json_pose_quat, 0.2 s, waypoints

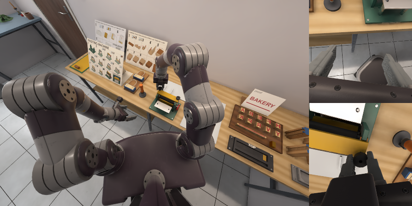R 477 -121 160, -1 0 -100, 24 97 0, 27. L 326 111 131, 36 -50 -79, -80 -60 1, 94. Base. Camera 8 -10 758, 50 -7 -86, -15 -99 0
{"right": {"position": [0.477, -0.121, 0.160], "rotation": [0.003, -0.121, -0.993, 0.001], "gripper": 0.027}, "left": {"position": [0.326, 0.111, 0.131], "rotation": [0.149, 0.847, -0.421, 0.289], "gripper": 0.094}, "base": [0.000, 0.000, 0.000]}

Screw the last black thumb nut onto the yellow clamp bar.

{"right": {"position": [0.477, -0.121, 0.157], "rotation": [0.003, -0.122, -0.993, 0.001], "gripper": 0.000}}
